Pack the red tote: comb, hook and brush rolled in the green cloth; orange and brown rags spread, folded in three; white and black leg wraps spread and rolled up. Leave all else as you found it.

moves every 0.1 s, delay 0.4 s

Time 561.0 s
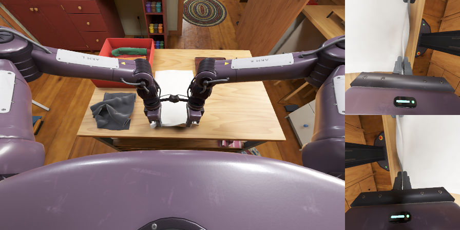C563 R517645314486593465501536593003e586549312 L482645314514592465499464407004e413546315 E500563

R500503512487500500500e474495508 L500503512487500500500
R500506513490500499500e475498507 L500506512490500500500
R500507512491500499500 L499507512491500500500
R500508513492500500500 L499508513491500500500
R500509513492500500500 L500509514492500501500
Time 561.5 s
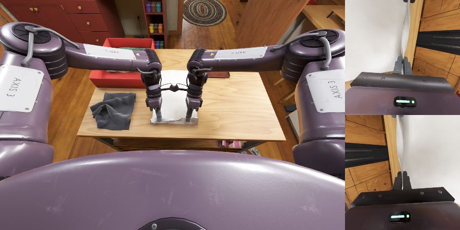C563 R516644319485580442500559581003e570549317 L482644320513580441499441419004e428549319 E500563

R501509513492500500500e468501500 L501509514492500501500e531502499
R500506510495500500500e484497500 L500506509e514499499
Re503497500 L499503504
hold
hold
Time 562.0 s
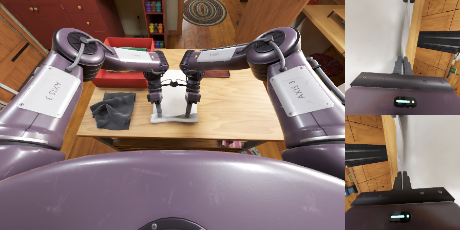C563 R516646325485570430501571571003e549552319 L482646326513570430500429429004e449553319 E500563

hold
R500501502499500500510 L500501503499499500510
R500499501499500500519 L500500502499500500518
R500499500 L500500501
R500500501 L500500500
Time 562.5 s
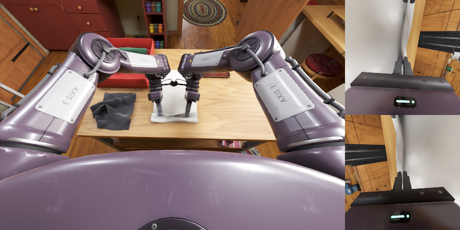C563 R516647326485568428500573569003e548553319 L482647327513568428500427431004e450554319 E500563

R500500502
hold
L500502503
R500503504 L500502504500500500500
R500502509502500500500 L500502510502499500500
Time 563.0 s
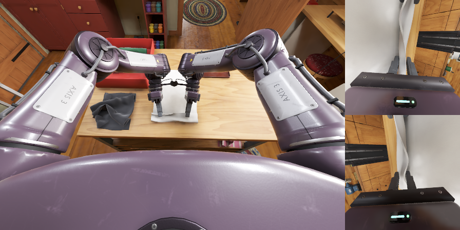C563 R516646325485568428500573568022e549552319 L482646326513568428500427432022e449553319 E500563

R500501515505500499503 L500501516504499500500
R500500519506500499500 L500500519505500500500
R500500518505500500505 L500500518506500500505
R500497515507500500500 L500497515508500500500
R500493512510500500507 L500492512510500500508
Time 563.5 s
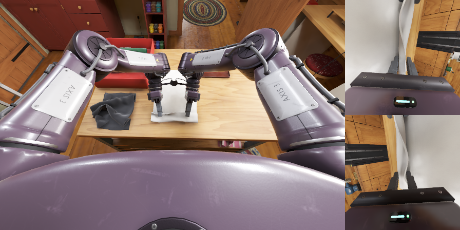C563 R517645327485570430500571570022e549551319 L482646328514569429500429430022e449552319 E500563

R500490512511500500500 L500490511511500500500
R500490510511500500500 L500490510511500500507
R500493503512500500500 L500494503512500500500
R500496496513500500503 L500496496513500500500
R500496493513500500500 L500496493513500500500
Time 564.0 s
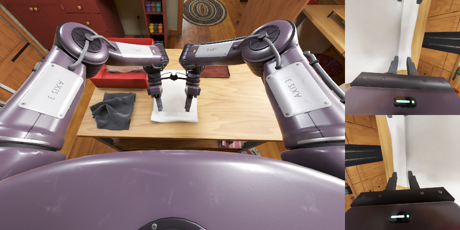C563 R517642335486581443501558582030e557546319 L482642335514581443500442418030e440546320 E500563

R500496492513500500500 L500496493513500500503
R500497493514500500500 L500497493513500500500
R500498493513500500503 L500497493513500500500
R499497493513500500500 L500497492513500500500
R500497493513500500500 L500497492513500500500
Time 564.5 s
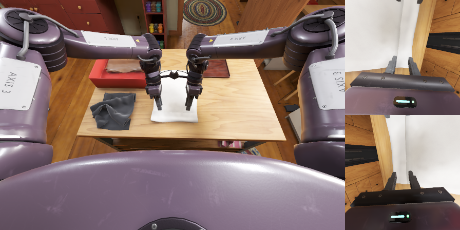C563 R517638333486592462501538592033e576540315 L482638333514591462499462408035e421541317 E500563

R500500492513500500500 L500500493513500500500
R500503492513500500500 L500504492513500500500
R500505492513500500500 L501505492513500500500
R500505492512500500500e511494493 L500505492513500500500
R500505492512500500500 L500505492512500500500e494495496
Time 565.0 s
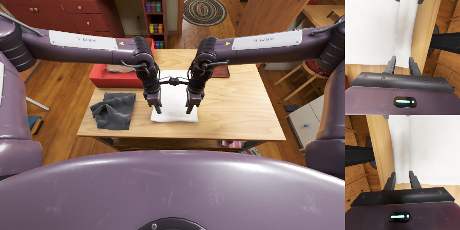C563 R517635328486598487501513599036e587537310 L482635329514598487499487401035e410538313 E500563

R500505492513500500500 L500504492512500500500e499495498
R500504492513500500500 L500504492513500500500
R500504493511500500500 L500504493512500500500
R500503496507500500500 L500503496507500500500
hold
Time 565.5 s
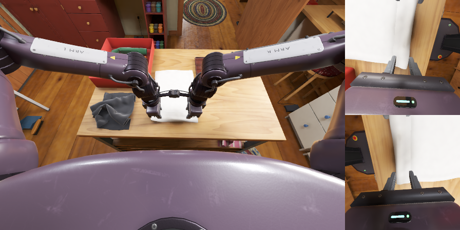C563 R517637323486598512501488599036e591536308 L482637324514598512499512401035e407537311 E500563

hold
hold
R500509502500500500500 L500509502
R500516502501500500497 L500516503501500500500
R500519502 L500519503
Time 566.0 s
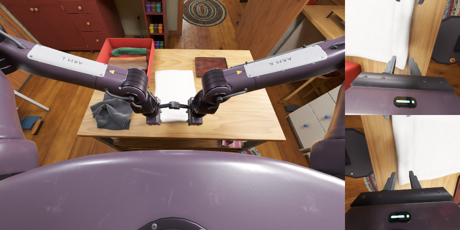C563 R517638320486596526501474597036e591537308 L482638321514596526500526403035e407538311 E500563

R500518503501500500500 L500518503501500500500
R499515503 L499516503
R500512503 L500513503
R500511503 L500512503e504500502
R500511503 L500511503e504500502
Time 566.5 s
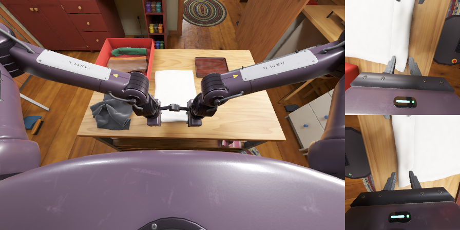C563 R517644321486595527501473596035e590542309 L482644322514595526500527404035e408542312 E500563

R500508502 Le501502501
R500504501500500500495 L499503501500500500496
hold
R500502499 L500502500
R500502499 L500503499500500500496
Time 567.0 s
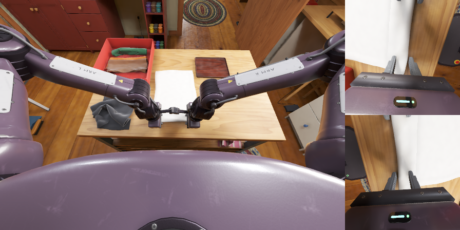C563 R517650322486595527501472596033e589545310 L482650323514595527499527404035e409545313 E500563

R500502499500500500496 L500503499
L500502499500500500496
R500502499500500500496 L500503498
R500502499 L500502499499500500496
R500503499499500500496 L500502499
